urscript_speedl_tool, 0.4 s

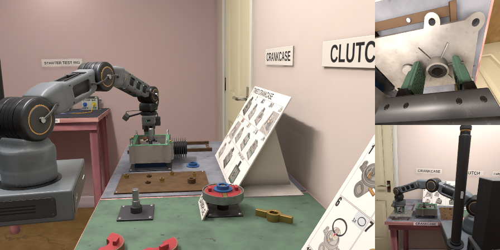R -167 320 1484, 0 100 0, -5 0 100, 52. Base. Camera 354, 0 17 98, 100 2 0

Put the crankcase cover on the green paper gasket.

speedl(in_tool([-0.001, 0.001, 0.001, 0.01, 0.02, 0.00]), a=5)
rq_move(185)
set_base([0.000, 0.000, 0.000])
